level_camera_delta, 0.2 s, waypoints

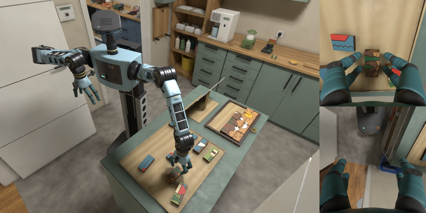R -395 618 774, 0 100 0, 89 0 -46, 112, tips 19 -66 131, 19 66 131, -19 66 131, -19 -66 131. L 123 856 491, 0 100 0, 71 0 -71, 48, tips 18 32 131, 19 -33 131, -19 -32 131, -19 32 131. Base. Camera 1787, 1 66 75, 100 -2 0

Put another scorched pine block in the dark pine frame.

R501500501500500500500 L500500501500500500499t500500500i500501500m500500500r500500500 B523494500
